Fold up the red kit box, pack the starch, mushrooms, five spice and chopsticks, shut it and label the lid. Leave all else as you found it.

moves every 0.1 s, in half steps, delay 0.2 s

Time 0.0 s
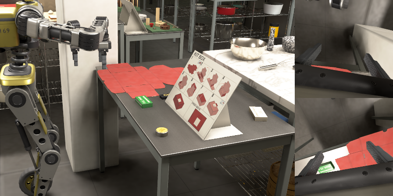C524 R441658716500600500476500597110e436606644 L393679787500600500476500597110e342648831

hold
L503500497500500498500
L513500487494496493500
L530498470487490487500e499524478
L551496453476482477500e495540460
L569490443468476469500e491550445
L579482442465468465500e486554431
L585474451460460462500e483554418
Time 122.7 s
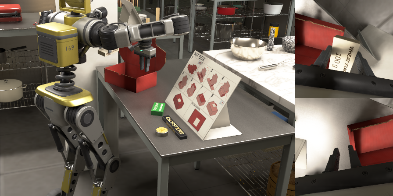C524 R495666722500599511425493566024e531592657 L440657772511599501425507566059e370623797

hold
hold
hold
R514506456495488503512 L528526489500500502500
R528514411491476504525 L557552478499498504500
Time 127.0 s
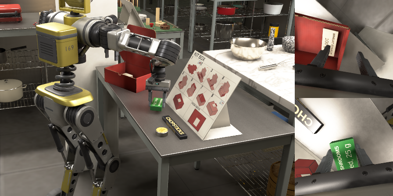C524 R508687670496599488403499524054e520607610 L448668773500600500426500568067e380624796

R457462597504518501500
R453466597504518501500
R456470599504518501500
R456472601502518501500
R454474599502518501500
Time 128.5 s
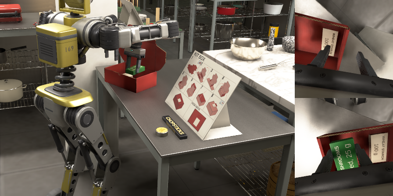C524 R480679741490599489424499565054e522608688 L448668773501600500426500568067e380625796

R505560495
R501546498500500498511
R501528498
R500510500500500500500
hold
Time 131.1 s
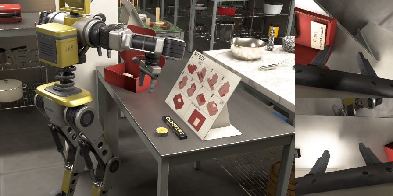C524 R498677677481598497446492584078e519607609 L437668783512599501425508566067e360622796

R540504398498512499500e400506409
R540502398496512499503e401510423
R540500398495512497500
R537498397495510497500
R535496395495510497500
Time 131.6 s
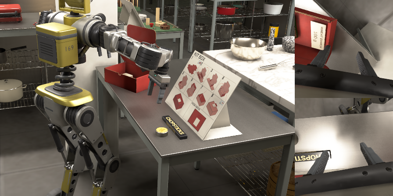C524 R510678647481598497456494589081e493608586 L437668783512599501425508566067e360622796

R533494396495512495504e421494471
R531490396495512495500e424494475
R528488395495510495500e434492483
R520490393495508497500e440490488
R511492401e444494491
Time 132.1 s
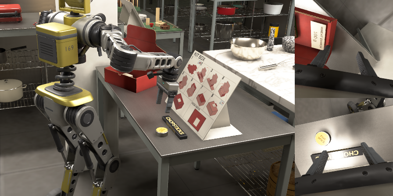C524 R517676622484599496464498593085e472606578 L437668783512599501425508566067e360622796

R504496439498502499500
R501498479
R502500500
hold
R498506500
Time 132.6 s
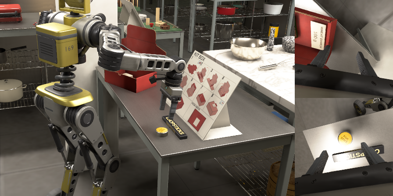C524 R518675608485599495466500594085e465605577 L437668783512599501425508566067e360622796

R492538502
R488570501
R488578501e523486503
R487568499e532470505
R489558496e530480505
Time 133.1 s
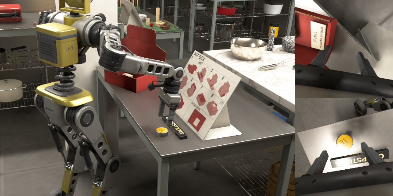C524 R516689608485599494466500594085e467604577 L437667783512599501425508566067e360622796

R493548497e517502502
R498528499e506510501
Re502500500
hold
R498500500500500500460
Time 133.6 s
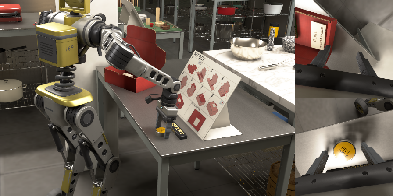C524 R515697608485599494466500594085e472603578 L437667783512599501425508566067e360621796

R498500500500500500460
R500498500500500500460
R500498500500500500460
R500500500500500500490
R500500500500500500490
R500500500500500500490
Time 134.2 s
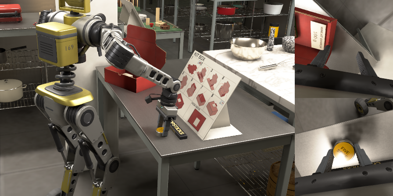C524 R515697608485599494466500594052e472603578 L437667783512599501425508566067e360621796

hold
R500500500
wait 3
R503472528
R504448561e509498502
R500446586500504500500
R493460598499510502500
R486468606499516502500
R482470607499520502500e564518520
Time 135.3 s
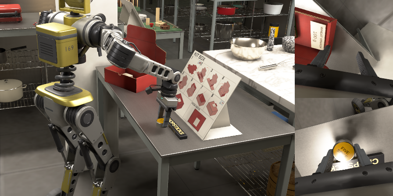C524 R515688621485599495468501595052e478603579 L437668783512599501425508566067e360622796

R480470606499522502500
R480472606499524504500
R475472604499524504500
R474472605499524502500
R471474603500524500500
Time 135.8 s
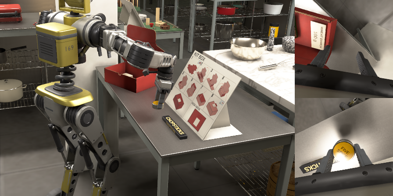C524 R510680649482598496486502599052e498606588 L437667783512599501425508566067e360621796

R472476605500524500500
R469476604500524502500
R467478604499524502500
R465480605500524500500
R465484605500524500500e560488615
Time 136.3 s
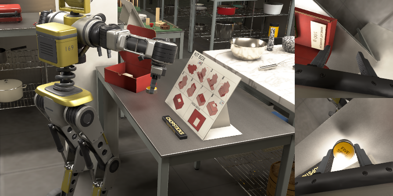C524 R501673680480598498510504599052e520606610 L437667783512599501425508566067e360621796

R465488605500524500500e545484619
R465490605500524498500
R463494603500524498500
R461498606502522500500
R463504605502522500500
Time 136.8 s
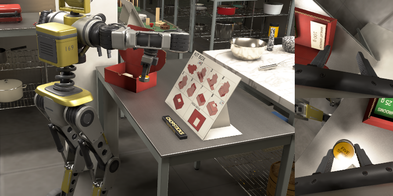C524 R493670705481598501529505596052e532604643 L437668783512599501425508566067e360622796

R465508605501524498500e493498611
R465514605501524498500
R467520604501524498500
R469530602503524497500
R472540599503524495500
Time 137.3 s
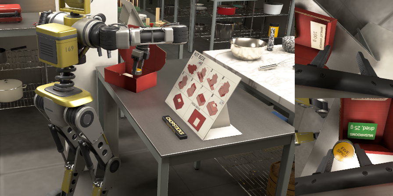C524 R482672736483598505550504586052e529605673 L437667783512599501425508566067e360622796

R477552592503522495500
R482560580503520497500
R490566552503516497500
R500566525501510498500
R504558507
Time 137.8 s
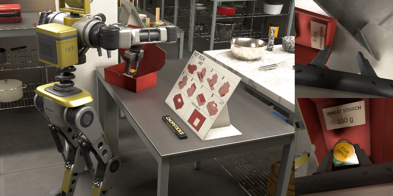C524 R476684757487599509565501576052e519613693 L437668783512599501425508566067e360622796

R502548501502502500511
R502528500
R502510500
hold
hold
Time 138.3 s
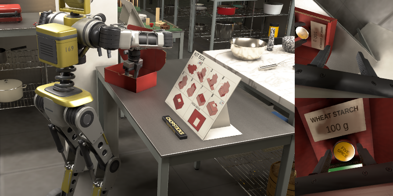C524 R476696759488599511568500574063e517619694 L437667783512599501425508566067e360622796

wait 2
R500456500
R503414495e514448490
R515408470498504500500e528440469
R528432438496508499500
R538454417496510499500
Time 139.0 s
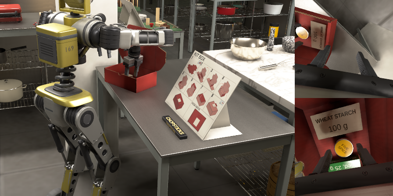C524 R477683756488599511568500573063e521610691 L437667783512599501425508566067e360621796

R542468408496510499500
R545478403496510499500
R546484401496510499500
R546486401496510499500
R544490399496510499500
